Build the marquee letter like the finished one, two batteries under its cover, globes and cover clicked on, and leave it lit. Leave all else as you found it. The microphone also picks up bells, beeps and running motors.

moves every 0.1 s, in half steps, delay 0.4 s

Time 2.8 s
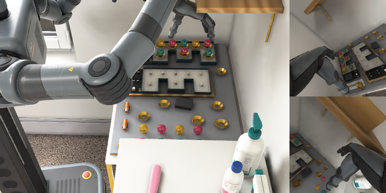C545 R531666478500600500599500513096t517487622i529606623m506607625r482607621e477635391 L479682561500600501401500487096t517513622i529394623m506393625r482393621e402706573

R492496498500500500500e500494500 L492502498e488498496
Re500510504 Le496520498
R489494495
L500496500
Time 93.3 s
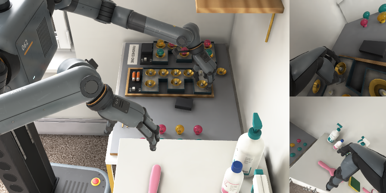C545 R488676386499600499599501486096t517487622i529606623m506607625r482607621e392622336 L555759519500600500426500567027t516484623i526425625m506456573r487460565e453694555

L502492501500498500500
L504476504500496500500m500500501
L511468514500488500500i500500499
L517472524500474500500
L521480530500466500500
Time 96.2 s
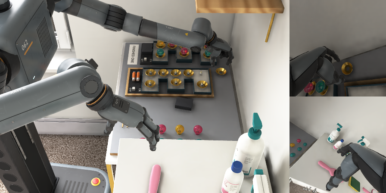C545 R488676386499600499599501486096t517487622i529606623m506607625r482607621e392622336 L576756547500600500405500469031t516486623i526421624m506456575r487460566e463694541

L501518498
L500510500
hold
Lt501500500
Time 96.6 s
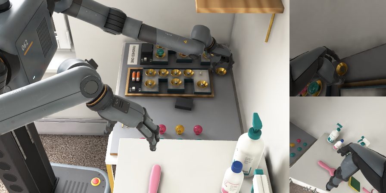C545 R488676386499600499599501486096t517487622i529606623m506607625r482607621e392622336 L577761544504600501405504469031t516486623i526421624m506456575r487460566e463695538

hold
Lt501497500i500502500
L500500500t500495500i499504500
L500498500
Lt500495500i499504500
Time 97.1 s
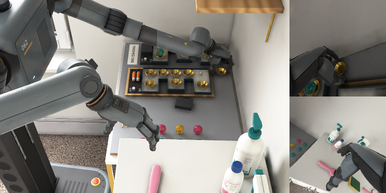C545 R488676386499600499599501486096t517487622i529606623m506607625r482607621e392622336 L577763544504600501405504469031t516486623i526421624m506456575r487460566e464695537

L502498501t501500500i500500501
Lm500500499
Lr500500499
Lt500499500i500502499
Lt500498500m500500499
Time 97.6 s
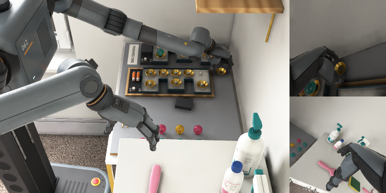C545 R488676386499600499599501486096t517487622i529606623m506607625r482607621e392622336 L577763544504600501405504469026t516483623i526424625m506456575r487460566e464695537

L500498500
L500494500i500501500
L500492500
L500490500
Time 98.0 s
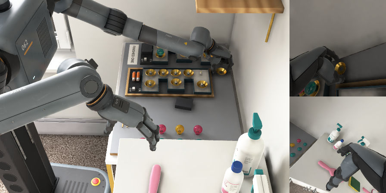C545 R488676386499600499599501486096t517487622i529606623m506607625r482607621e392622336 L577763544504600501405504469027t517483623i526424625m506456574r487460566e464695537

L500488500
L498482499
L496472500
L494466499500498500500
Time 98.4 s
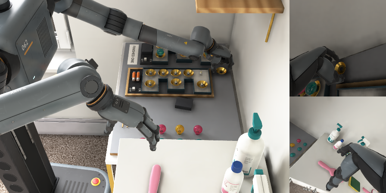C545 R488676386499600499599501486096t517487622i529606623m506607625r482607621e392622336 L577762544504600501405504469026t517483623i526424625m506456573r487460565e464695537

L480464499500488500500e480504526
L466464496499476502500e471512526
L453474495498468504500e469520518
L447484494498466504500
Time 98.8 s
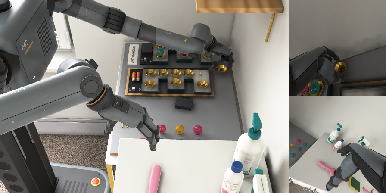C545 R488676386499600499599501486096t517487622i529606623m506607625r482607621e392622336 L577758544504600501405504469026t517483623i526424625m506456573r487460565e462695540

L445494493498466504500
L445500493498466504500
L445504493498466504500
L447506494498468504500
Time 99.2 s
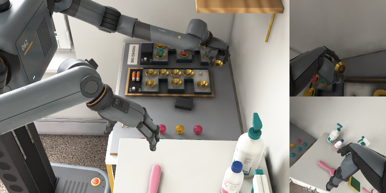C545 R488676386499600499599501486096t517487622i529606623m506607625r482607621e392622336 L570750543503600501411503455026t517483623i526424625m506456573r487460565e457698544

L460508496501478503500
L472512497501488503500
L486510497
hold
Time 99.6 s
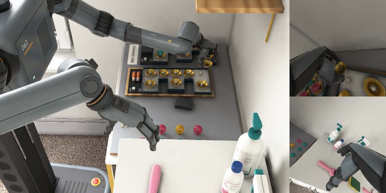C545 R488676386499600499599501486096t517487622i529606623m506607625r482607621e392622336 L558750542501600500425501434026t517483623i526424625m506456573r487460565e450703545

L500500500
hold
hold
L504504491
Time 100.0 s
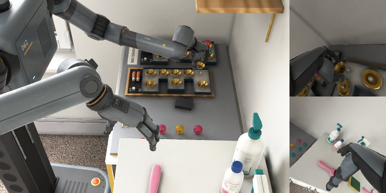C545 R488676386499600499599501486096t517487622i529606623m506607625r482607621e392622336 L551752541500600500433500425026t517483623i526424625m506456573r487460565e446706544

L508508484
L509512482
L508516484
L504520491
L501522498
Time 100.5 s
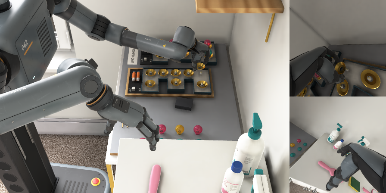C545 R488676386499600499599501486096t517487622i529606623m506607625r482607621e392622336 L552752540500600500433500426026t517483623i526424625m506456573r487460565e447706544

L500522500
L500520500
L500512500
hold
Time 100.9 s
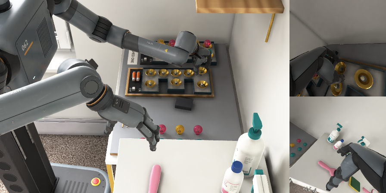C545 R488676386499600499599501486096t517487622i529606623m506607625r482607621e392622336 L553756537500600500433500426026t517483623i526424625m506456573r487460565e448706541

hold
hold
Lt500499500i500501500
Lt500501500i500501500
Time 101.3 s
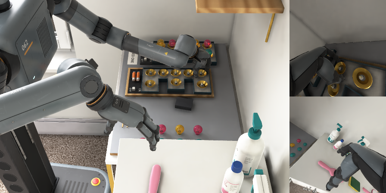C545 R488676386499600499599501486096t517487622i529606623m506607625r482607621e392622336 L554760537500600500433500426026t517483623i526424625m506456573r487460565e448707540

Li500499500
Lt500502500i500498500
Lt500503500i500497500
Li500497500
Lm500500501r500500501
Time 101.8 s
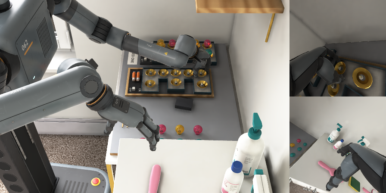C545 R488676386499600499599501486096t517487622i529606623m506607625r482607621e392622336 L553760537500600500433500426027t517483623i526424625m506456573r487460565e448707540

hold
L500492500t500501500
L500478500
L500462500e500492513
L500452500m500500501
L500450500
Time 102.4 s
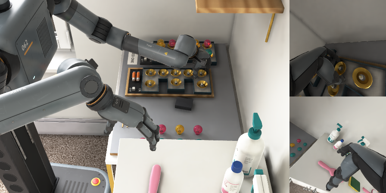C545 R488676386499600499599501486096t517487622i529606623m506607625r482607621e392622336 L553760537500600500433500426031t517486623i526421625m506456574r487460566e448707540

L500456500
L501470503
hold
L500498500
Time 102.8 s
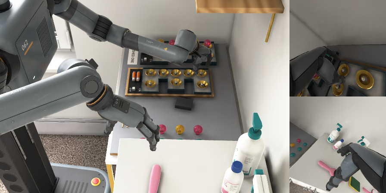C545 R488676386499600499599501486096t517487622i529606623m506607625r482607621e392622336 L553752537500600500433500426032t517487623i527421625m506456574r487460566e449706542

hold
hold
Lt500501500i500498500
Lt500506501i501492501m500499511
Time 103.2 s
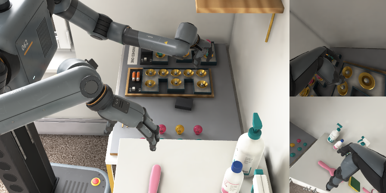C545 R488676386499600499599501486096t517487622i529606623m506607625r482607621e392622336 L553746537500600500433500426032t517487623i527421625m506456575r487460566e449705543

Lt500515501i502483501m500486534
Lt500522499i502481500m500456547
Lt500520498i502482498m500442537
Lm500452516
Lm500473501
Lm500490499
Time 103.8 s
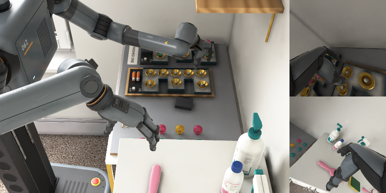C545 R488676386499600499599501486096t517487622i529606623m506607625r482607621e392622336 L553746537500600500433500426038t517490624i527415626m506456581r487460566e449705543

hold
L497500496500502500500t500490502i500502501m500504500
L493502483500514500500t500489502i499508501m500510500
L487504469500524500500t500493502i500501500m500501500
